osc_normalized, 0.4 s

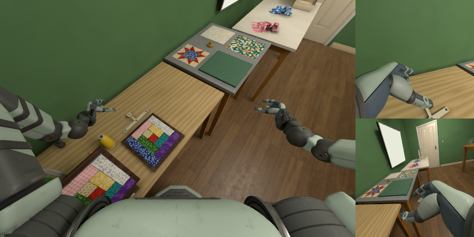R 501 -379 255, 68 57 -46, 64 -76 0, 33, tips 13 7 105, 13 70 106, 5 36 62, -8 34 55. L 521 336 226, 62 -52 -59, -63 -77 1, 52, tips 13 5 105, 13 -83 105, 6 -37 62, -8 -34 55. Base. Head 0 58. Camera 123 -1 749, 53 0 -85, 0 -100 0

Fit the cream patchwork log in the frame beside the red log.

[-0.002, 0.007, 0.004, 0.000, 0.000, 0.000, 0.18, 0.000, 0.000, 0.000, 0.000, 0.000, 0.000, 0.000, 0.000, 0.000, 0.000, 0.000, 0.000, -0.132, 0.285, 0.139, -0.118, -0.141, -0.022, -0.28, 0.000, 0.000, 0.000, 0.000, 0.000, 0.000, 0.000, 0.000, 0.000, 0.000, 0.000, 0.000, 0.000, 0.000, 0.000, 0.000, 0.000]
